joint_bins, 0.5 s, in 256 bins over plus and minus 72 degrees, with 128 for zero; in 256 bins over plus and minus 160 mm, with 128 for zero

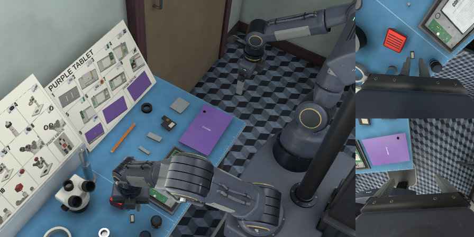R joints 1 -1 6 122 -23 62 17, 322 -238 1012, 0 0 -100, 0 -100 0, 110. L joints 22 27 5 109 -32 43 -52, 413 332 874, 0 0 -100, -85 -52 0, 21. Torso joints 512. Base. Camera -15 768 2161, 31 -51 -80, -84 -55 2

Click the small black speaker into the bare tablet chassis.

128 128 128 128 128 128 128 255 128 138 122 127 126 118 140 49 128 128 128 128
